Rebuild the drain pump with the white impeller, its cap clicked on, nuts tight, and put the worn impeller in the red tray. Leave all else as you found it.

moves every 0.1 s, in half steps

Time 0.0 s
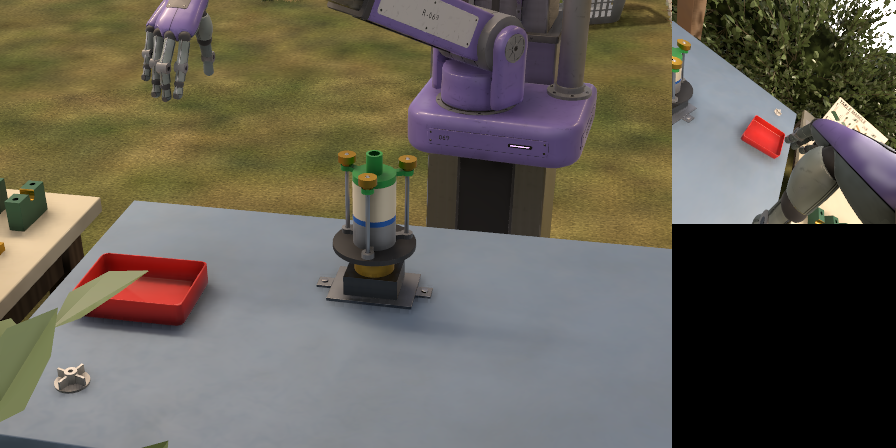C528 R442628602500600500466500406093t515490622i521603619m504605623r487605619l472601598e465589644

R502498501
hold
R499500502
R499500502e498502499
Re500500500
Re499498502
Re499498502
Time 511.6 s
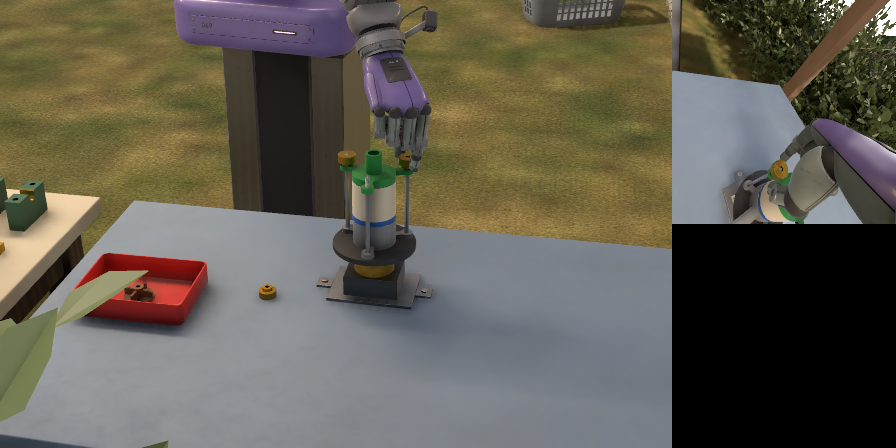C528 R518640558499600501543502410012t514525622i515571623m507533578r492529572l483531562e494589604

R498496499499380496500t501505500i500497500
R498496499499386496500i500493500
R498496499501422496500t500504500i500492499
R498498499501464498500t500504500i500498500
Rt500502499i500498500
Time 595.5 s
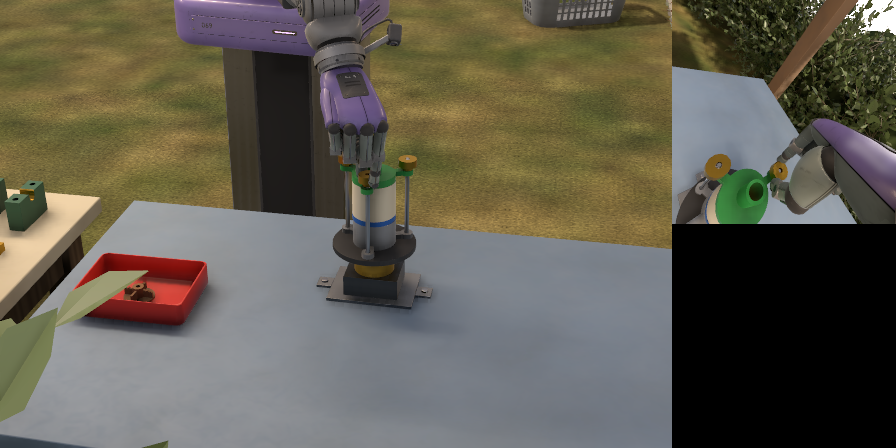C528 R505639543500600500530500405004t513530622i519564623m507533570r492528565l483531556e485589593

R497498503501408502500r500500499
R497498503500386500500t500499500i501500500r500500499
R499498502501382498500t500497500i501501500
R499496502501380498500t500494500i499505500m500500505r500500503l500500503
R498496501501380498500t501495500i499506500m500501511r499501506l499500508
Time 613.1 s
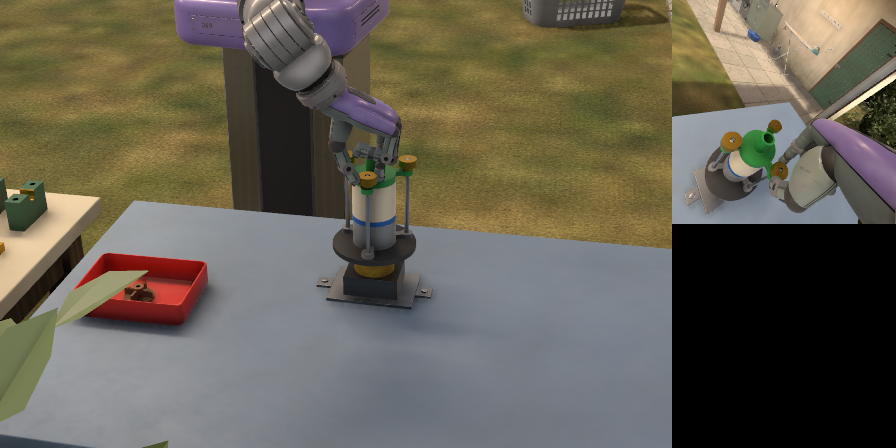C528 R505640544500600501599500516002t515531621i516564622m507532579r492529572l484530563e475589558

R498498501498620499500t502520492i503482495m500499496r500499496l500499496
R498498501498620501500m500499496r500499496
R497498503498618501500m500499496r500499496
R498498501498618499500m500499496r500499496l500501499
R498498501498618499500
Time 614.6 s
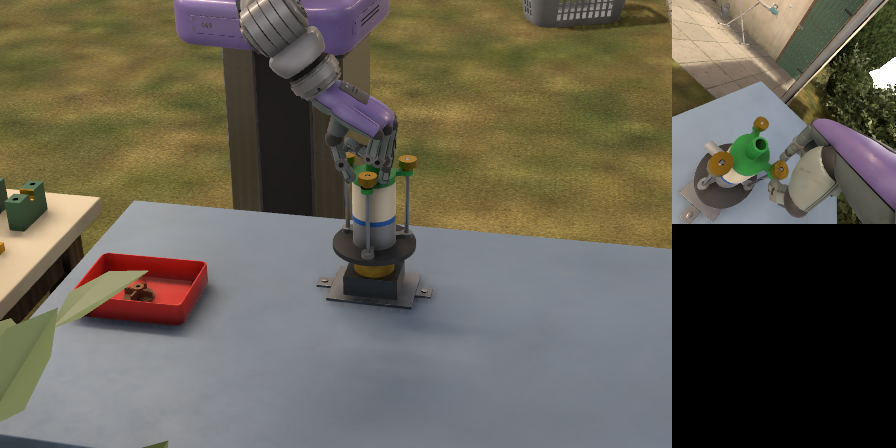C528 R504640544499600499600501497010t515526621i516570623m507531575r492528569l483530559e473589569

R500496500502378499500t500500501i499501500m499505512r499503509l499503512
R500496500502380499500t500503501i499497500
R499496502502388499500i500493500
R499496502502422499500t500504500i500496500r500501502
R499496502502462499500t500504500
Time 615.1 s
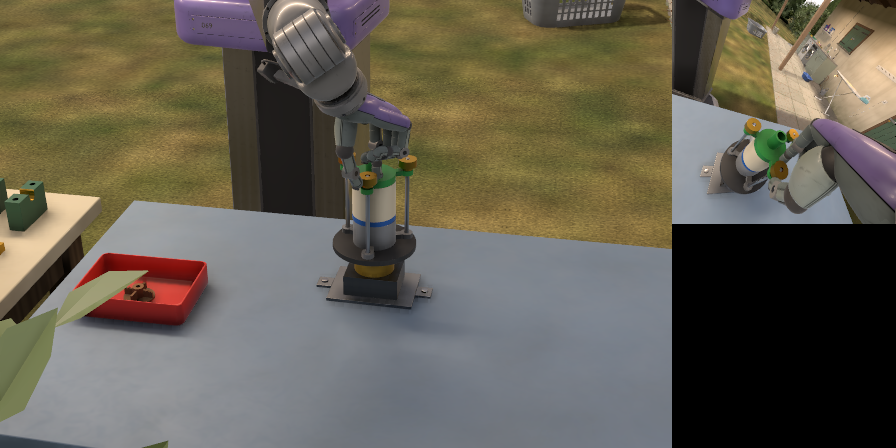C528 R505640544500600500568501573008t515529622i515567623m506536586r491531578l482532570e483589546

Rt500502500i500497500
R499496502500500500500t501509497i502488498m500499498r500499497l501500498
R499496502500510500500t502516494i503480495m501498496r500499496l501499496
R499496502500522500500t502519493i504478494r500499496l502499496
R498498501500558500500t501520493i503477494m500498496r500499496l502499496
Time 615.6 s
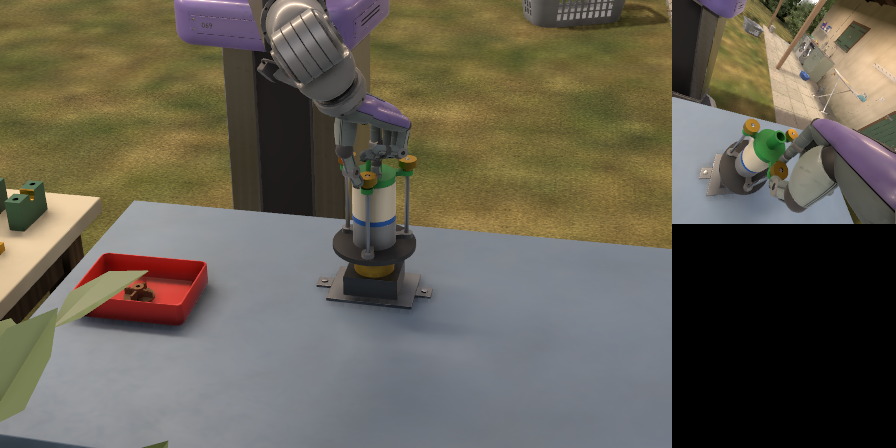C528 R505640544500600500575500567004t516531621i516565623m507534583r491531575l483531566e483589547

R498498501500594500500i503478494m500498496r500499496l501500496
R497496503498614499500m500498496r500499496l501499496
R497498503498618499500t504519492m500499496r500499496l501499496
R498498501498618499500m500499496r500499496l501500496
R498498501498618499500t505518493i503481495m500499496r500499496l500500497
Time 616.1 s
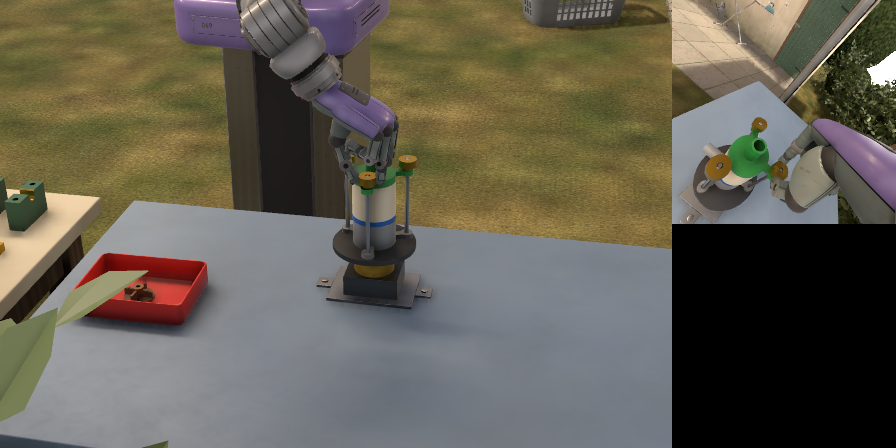C528 R505640544499600501596501473002t514531621i516563622m507532577r492529570l484531560e473589569

R498498501498618499500t505519493m500499496r500499496l500500498
R497498503498618499500m500499496r500500496l500500498
R497498503498618501500t504520492m500500497r500500496
R497496503496612501500
R497496503496572501500i503480494m500501498r500500497
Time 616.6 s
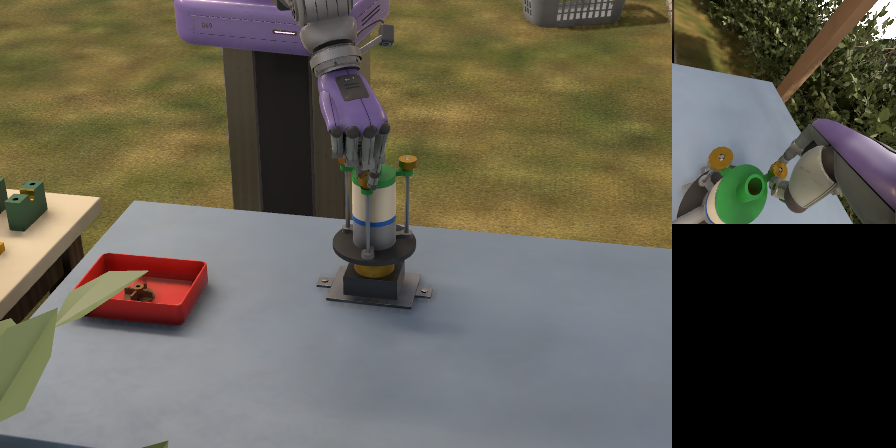C528 R505640544500600501531500405002t515531621i516563622m507532572r492528566l483531557e484589592

R497496503496530501500
hold
Rt503514495i502487497m500500498r500500497
Rt503516494i503484496
R499496502500496500500t501508497i501492498m500500499r500500499
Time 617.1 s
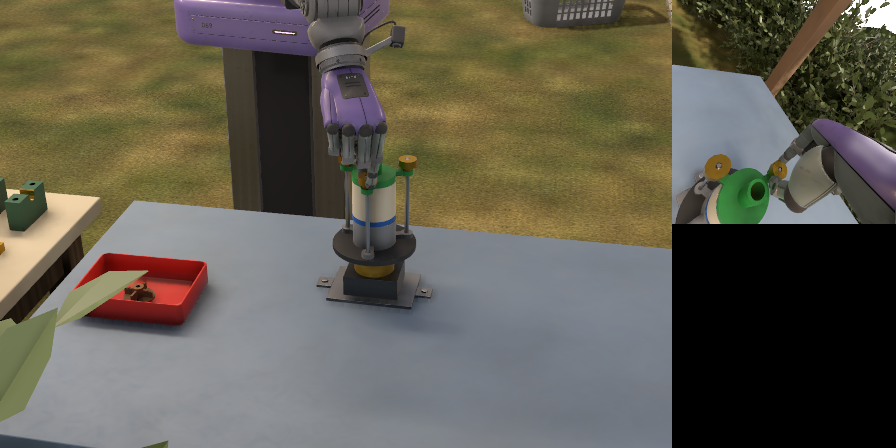C528 R504640544500600499525500403002t516531621i516564623m507532570r492528564l483531556e487590594

R499496502500490500500t499500500i500499500m500500501r500500501
R499498502502466501500i499500500
R499498502502426501500t500499500
R498498501501396498500i500499500
R498498501501382498500t500499500i501500500
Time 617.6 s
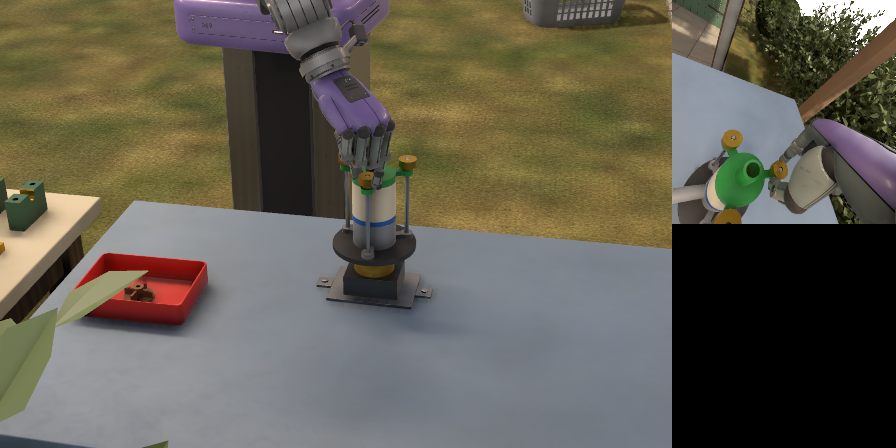C528 R504640544499600500573501431006t515529622i515567623m507532571r492528566l483531557e479589587

R498498501501380498500t500496500i500503500
R499496502501382498500i500503500
R499496502501380498500t500497500i500503500
R498498501502380499500t500498500i500501500m500502505r500500503l500500506
R498498501502380499500t500504500i500494499m499504516r499503512l499502514
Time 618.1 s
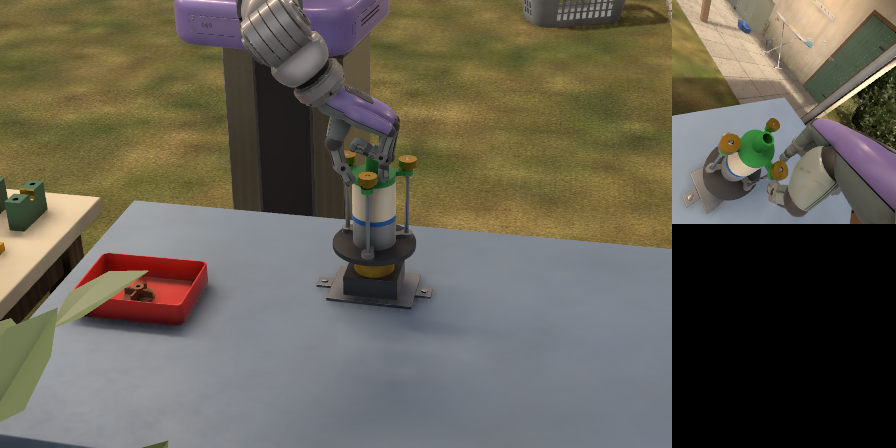C528 R504640544500600499596501529011t515525622i516570623m507533574r492528568l483530559e474589561

R499498502502382501500t500505500i500493499
R499496502502406501500i500496499
R499496502504444501500t500504500i500502500m500501503
R498498501t500503499i500499500
Rt501510497i502490499m501499497r500499496l501500498
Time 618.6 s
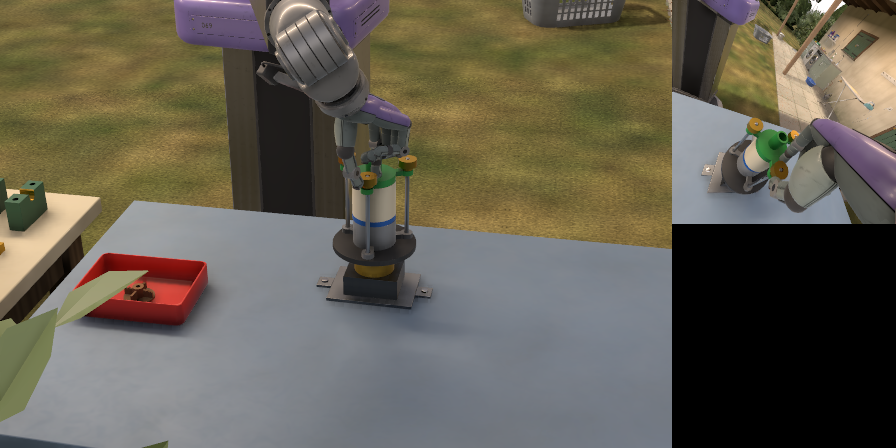C528 R504640544500600500566500575006t515531622i515567623m506536587r491531578l482532570e484589545

R499498502500506500500t501513495i502486497m500498496l501499496
R499498502500514500500t501506498i501493499m500498496r500499496
R499498504500540500500t501509498i501492499m500498496r500499496l501499496
R499498504500578500500m500498496r500499496l501500496
R499498504500606500500m500499496r500499496l501500496
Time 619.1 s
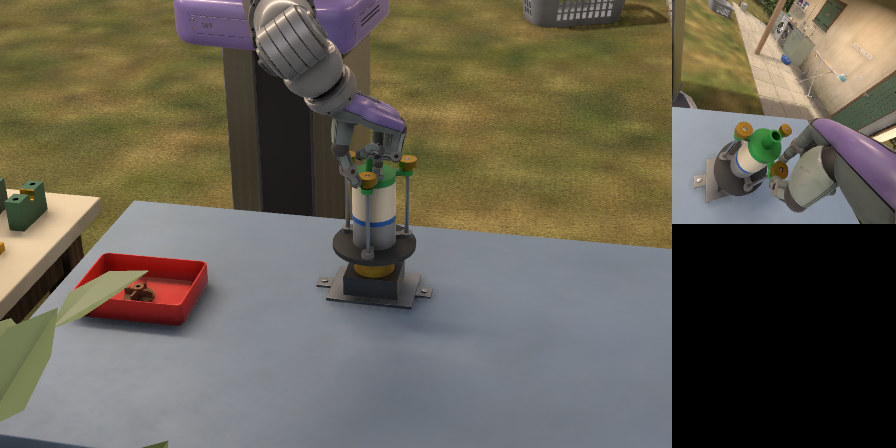C528 R504640544500600500590500544003t515531622i516565623m506533580r491530573l483531563e479590551

R499498502500618500500t501511497i500490498m500499496r500499496l501500496
R498498501498618499500t502513495i501488497m501499496r500499496l501500496
R498498501498618499500t502516495i501486497m501499496r500499496l500500496
R499498502498618499500t502517494i503483496m500499496r500499496
R499498502498620501500t502519493i503481495m500499496r500500496
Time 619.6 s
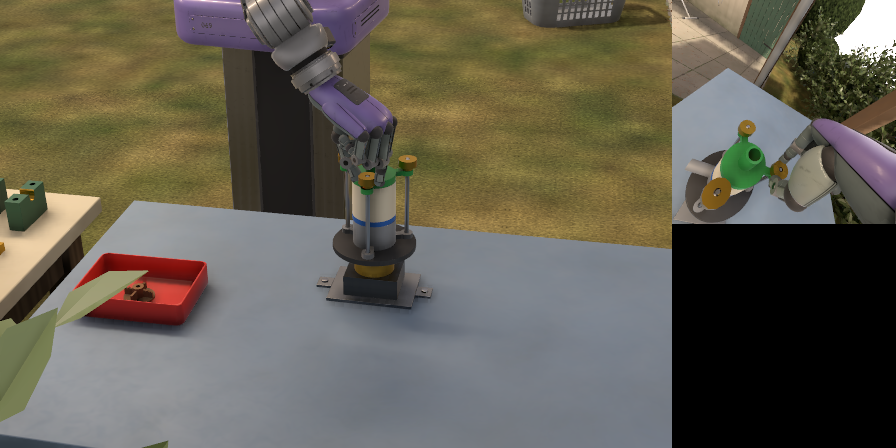C528 R504640544500600501583501445002t516532622i516565623m507532574r492528567l483531557e474590577

R498498501498618501500t501520492i503480495m500500496r500500496
R499498502498618501500
R499498502496590501500t501510497i501490498m500500499r500500499
R498498501496540499500t501500500i500501500m500500502r500500501
R498498501500480500500t501500500
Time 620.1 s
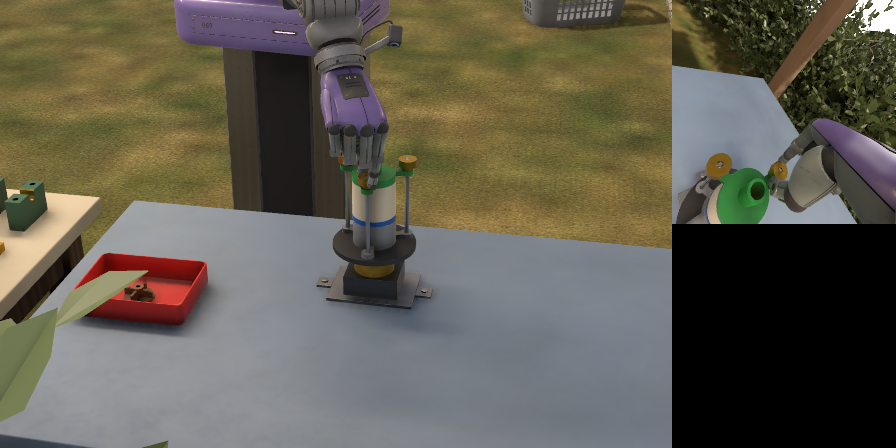C528 R505640544501600500530499405004t516530622i516565623m507532572r492528566l483531557e486590594

R498498501501426502500i500501500
R498498501500394500500t499500500i500501500
R498498501501382498500t499499500i500501500
R499498502501380498500t499495499i500505500m500500501r500500501l500500501
R499498502501378498500t499494500m500501503r500501505l500500502
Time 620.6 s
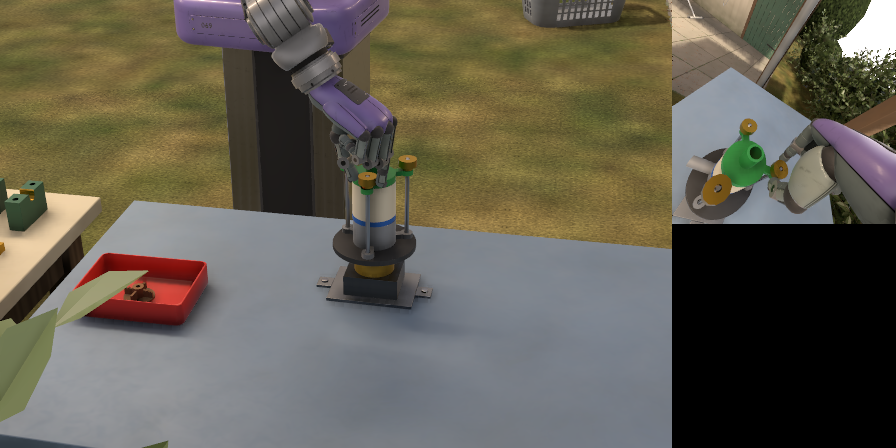C528 R504640544499600500594501466008t516527622i516569623m507532574r492528567l483531557e474589578

R499496502501378498500t499496500m500500506r500501506l500500505
R498496499502380499500i499501500m499503509r500502508l499501510
R500496500502380499500t500505500i500493499m499504510r499502507l499501512
R499496502502380499500i500491499
R499496502502402499500t500505500i500493499m500502504l500501504
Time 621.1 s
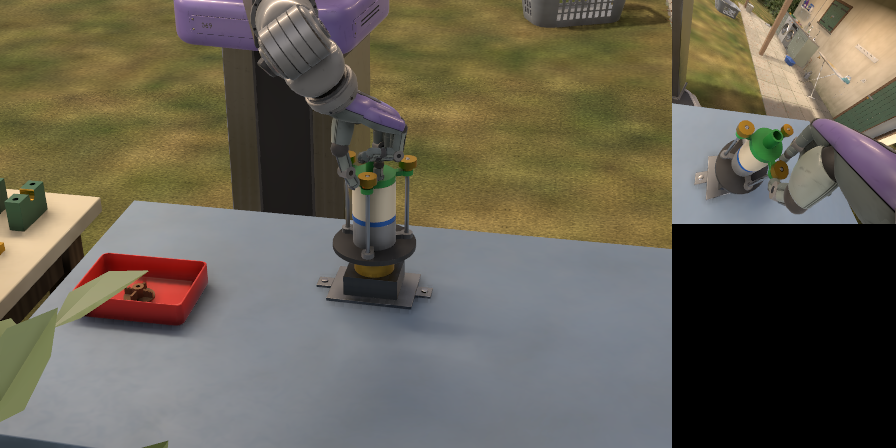C528 R504640544500600499577501563008t515529622i515567623m506536586r491531578l482532570e479589551

R499496502502444499500t500504500i500502500
R497496503502478499500t500504499i501497500
R497496503502496501500t501511496i502488498m500498496r501499496l501500498
R499498502502506501500t501510497l502499496
R499498502500514500500t501506498i501491499m500498496r501499496
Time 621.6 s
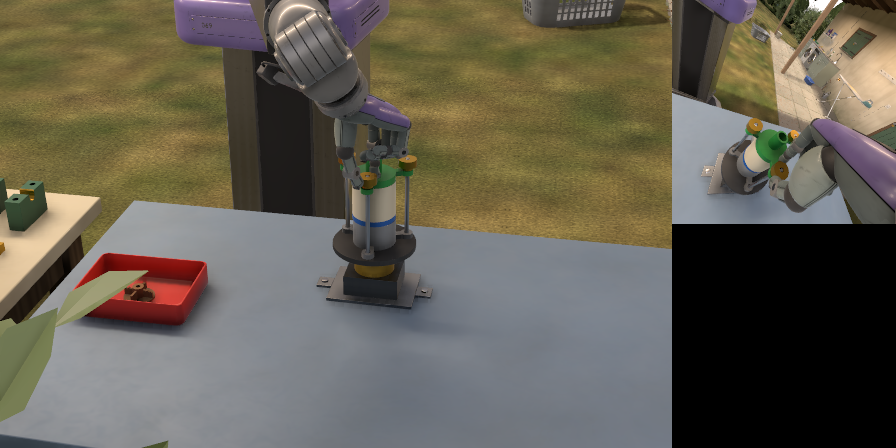C528 R504640544500600500568500573004t516531622i516566623m506535583r492530576l483532567e484590545

R499498502500538500500t501508498i501490498m500498496r500499496l501499496
R499498502500576500500m500498496r500499496l501499496
R499498502500606500500m500499496r500499496l501499496
R498498501498618499500t501509497i501489498m500499496r500499496l501500496
R498498501498618499500t501512496i501488497m500499496r500499496l501500497
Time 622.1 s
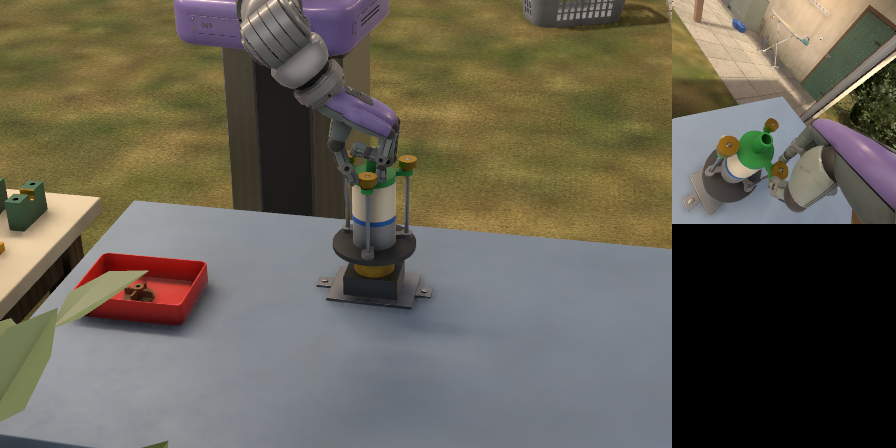C528 R505640544500600501599500515004t516531622i516565623m506533578r492529571l484530562e474590561

R498498501498618499500t501514495i501485496m500499496r500499496l500500497
R498498501498616499500t501516495i502483496m501499496r500499496
R498498501498618501500t502518493i503481495m500499496r500499496l500500498
R497498503498618501500t503519492i503479494m500500497
R499498504498616501500t503519493m500500497r500500497l500501499
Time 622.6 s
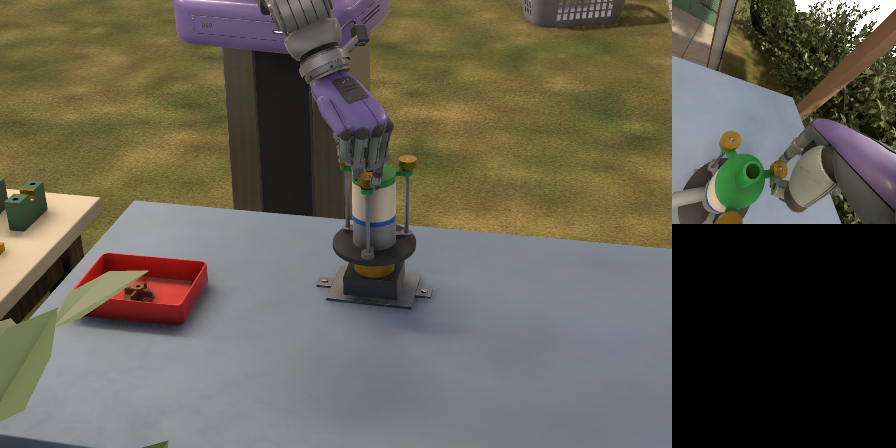C528 R504640544500600501554501416001t515532621i515565623m507532572r492528566l483530557e479590587

R499496502498592501500m500501498
R499496502498548501500
R499496502498514501500
Rt503513495i502487497m500500499r500501498
Rt502508498i501492499
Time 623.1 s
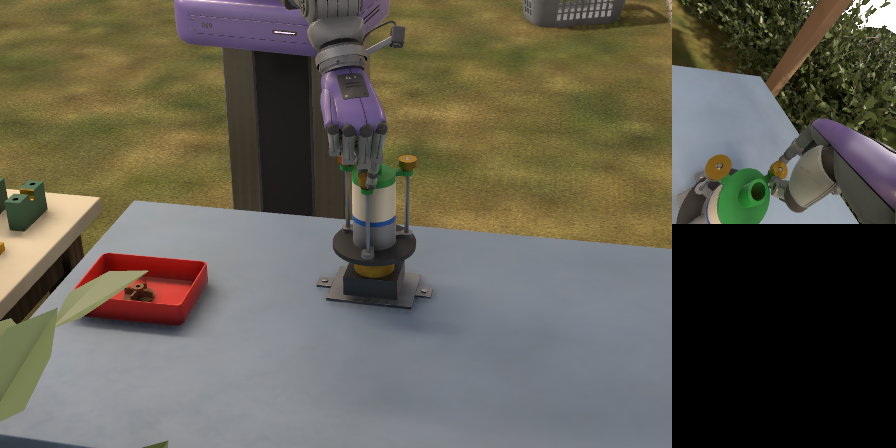C528 R504640544500600500525500403002t515531622i515564622m507533570r492528564l483531556e486590594

R498498501t502506498i501494499
R498498501500494500500t500502500i500498500r500499500
R498498501500482500500t500501500i500499500m500500501r500499501
R499498502502446501500t499500500i500501500
R498498501502408501500t500500499
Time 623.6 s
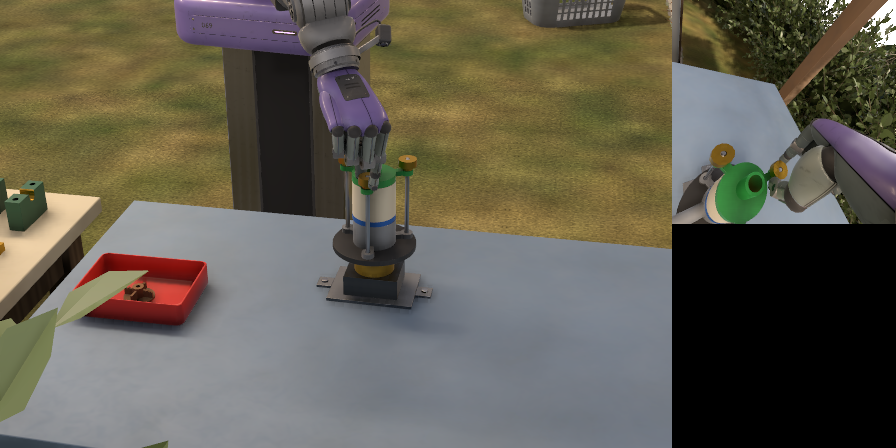C528 R505640544499600500549501413005t515530622i515566623m507532570r493528565l483531557e483590592

R498498501501386498500t500499500i500501500
R499498502499382498500t500497500i500502500
R499498502501380498500t500497500i500502500
R499498502501380498500i500502500
R498496499502380499500t500497500i500502500m500501507r500500503l499501504
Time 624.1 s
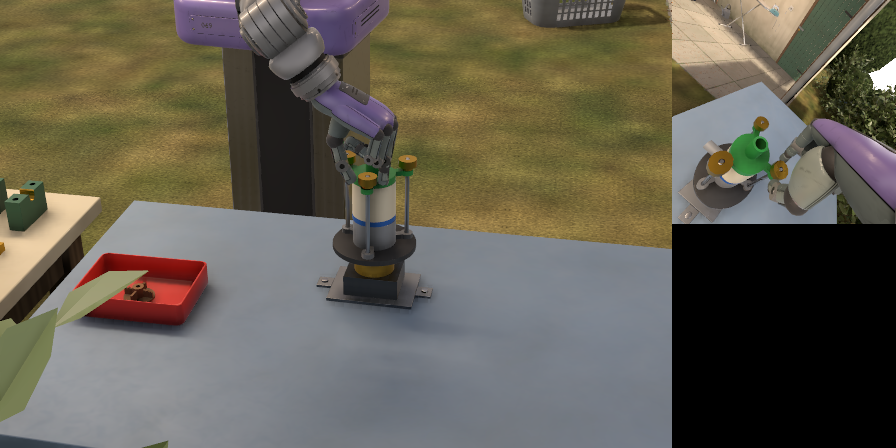C528 R504640544499600499599501487009t515527622i515569623m507532571r493528565l483531557e473590569

R498498501502380499500t500502500i500497500m499504516r499504513l499501514
R499498502502382501500t500505500i500494499
R499498502502388501500i500495499
R499496502502422501500t500504500i500501500
R498496501504462501500t501504498i501495499r500500499
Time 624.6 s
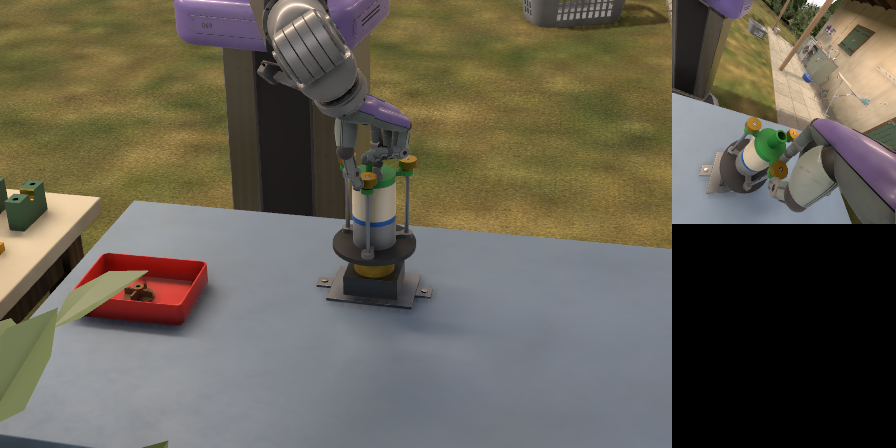C528 R505640543500600499567500574007t515530622i515567623m506536586r492532578l482532570e483590546

R497496503502490501500t501512496i502486498m500498496r500499496l501500497
R499498504502502501500t502518493i503478495l502499496
R499498504500512500500i503479494m500498496r500499496
R499498502500524500500t503520493i504478494m501498496r500499496l502499496
R498498501500558500500t503521492m501499496r500499496l501499496
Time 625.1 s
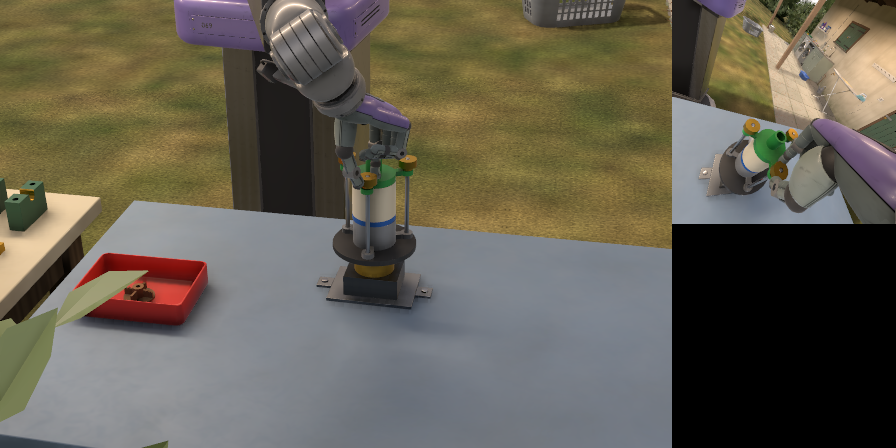C528 R505640544500600500575500566003t515531621i517564623m507534581r492530574l483531565e482590547

R498498501500592500500i503479494m501499496r500499496l501499496
R497498503500612500500m500499496r500499496l501499496
R497498503498618499500m500499496r500499496
R498498501498620499500m500499496r500499496l500500498
R498498501498620499500m500499496r500499496l500501498
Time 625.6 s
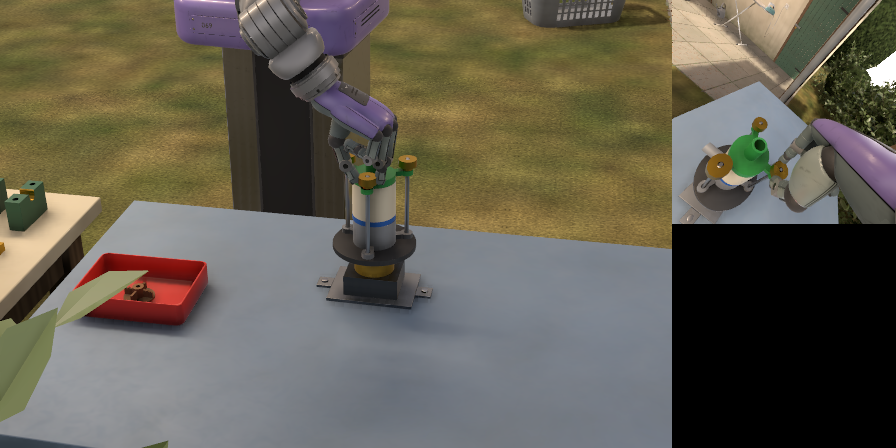C528 R505640544500600501599500484002t515532621i516564623m507533575r492529569l484530560e473590569

R498498501498618499500t503520492m500499496r500499496
R498498501498618501500
R497498503498620501500m500500497r500500497l500501499
R498498501498610501500t501516495i502484496r500500498
R498498501496566501500t500505499i500495499m500500501r500501500
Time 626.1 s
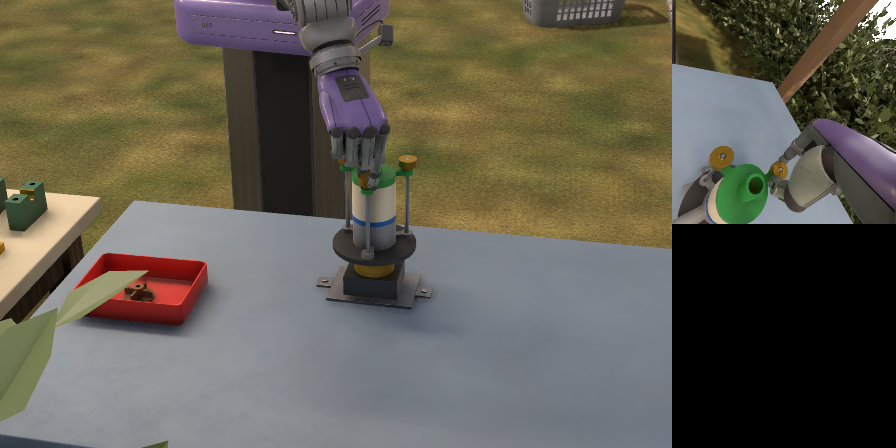C528 R505640544501600501531501405002t516531622i516564622m507532571r492528565l483531557e484590592

R498498501498512501500t500499500i500501500r500500501l500499501
R498498501499450502500
R498498501500408500500
R498498501500386500500t500499500i500501500
R499498502501380498500t500497500i500502500
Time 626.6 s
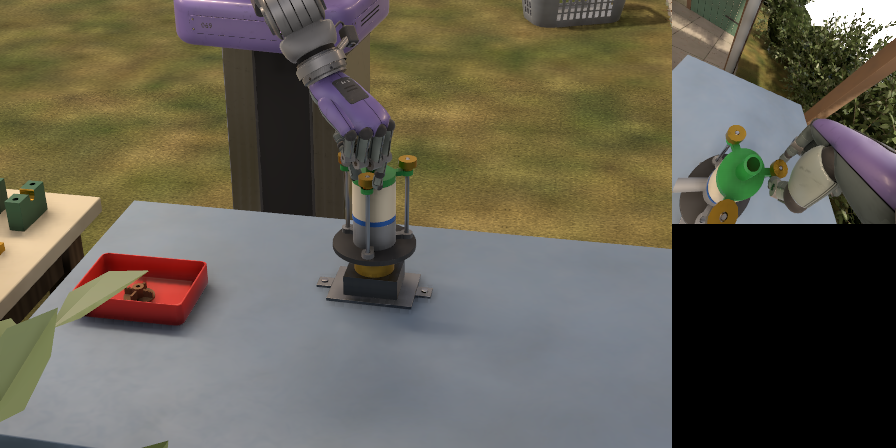C528 R504640544499600500579501439006t516530622i515568623m507532572r492528566l483530558e477590585

R500496500501378498500t499494500i500504500m500501503r500500503l500500502
R500496500501380498500t499495500r499501505l500501508
R499496502501380498500i500502500m499502509r499501505
R499498502501380498500t499502500m499504512r499503509l499502510
R499498502502380499500t500505500i500496500
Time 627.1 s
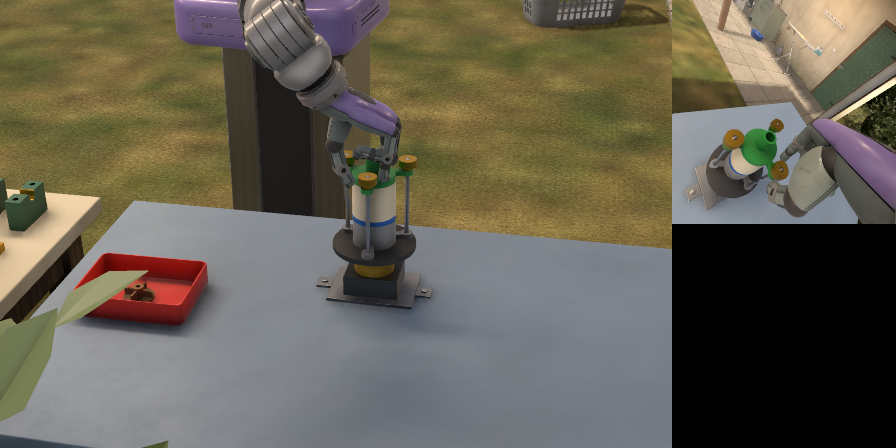C528 R504640544499600499593501538012t515526622i515571623m506535583r492530575l482531567e475590558

R500496500502386499500t500505500i500493499l500502505
R500496500502422499500t500504500i500495500
R499496502502462499500t500504500i500499500
R497496503502490501500t500503499i500499500
R499498502502502501500t501510496i502490498m500499497r500499496l501499498
